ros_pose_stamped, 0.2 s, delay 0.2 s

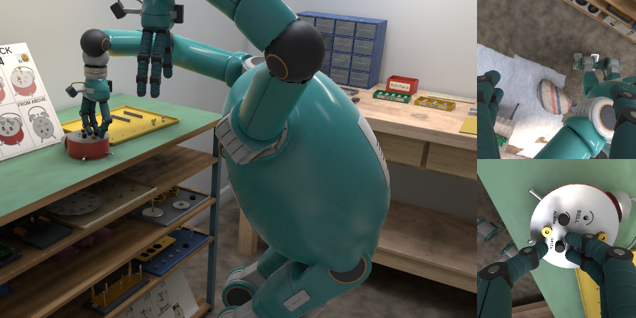R 518 -59 72, 1 0 -100, 80 -61 1, 19, tips 0 -19 145, 12 18 146, -12 18 146. L 248 362 328, 0 0 -100, 0 -100 0, 126, tips 0 75 145, 12 -74 147, -12 -74 147. Base. Camera 14 1334 559, 8 -93 -36, -99 -11 6
right_pose: {position: {x: 0.5176, y: -0.0590, z: 0.0723}, orientation: {x: 0.896, y: 0.444, z: 0.003, w: 0.001}}
right_gripper: {position: 0.0194}
right_thumb: {thumb_x: 0.0000, thumb_y: -0.0185, thumb_z: 0.1454}
right_index: {index_x: 0.0115, index_y: 0.0178, index_z: 0.1464}
right_middle: {middle_x: -0.0115, middle_y: 0.0180, middle_z: 0.1464}
left_pose: {position: {x: 0.2484, y: 0.3625, z: 0.3276}, orientation: {x: 1.000, y: 0.000, z: 0.000, w: 0.000}}
left_gripper: {position: 0.1261}
left_thumb: {thumb_x: 0.0000, thumb_y: 0.0751, thumb_z: 0.1454}
left_index: {index_x: 0.0115, index_y: -0.0741, index_z: 0.1465}
left_middle: {middle_x: -0.0115, middle_y: -0.0741, middle_z: 0.1465}
base: {forward: 0.0000, left: 0.0000, turn_left: 0.000}

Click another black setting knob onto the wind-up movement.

right_pose: {position: {x: 0.5189, y: -0.0602, z: 0.0852}, orientation: {x: 0.896, y: 0.444, z: 0.004, w: 0.001}}
right_gripper: {position: 0.0202}
right_thumb: {thumb_x: 0.0000, thumb_y: -0.0189, thumb_z: 0.1454}
right_index: {index_x: 0.0115, index_y: 0.0179, index_z: 0.1464}
right_middle: {middle_x: -0.0115, middle_y: 0.0182, middle_z: 0.1464}
left_pose: {position: {x: 0.2484, y: 0.3624, z: 0.3275}, orientation: {x: 1.000, y: 0.000, z: 0.000, w: 0.000}}
base: {forward: -0.0001, left: 0.0000, turn_left: 0.000}
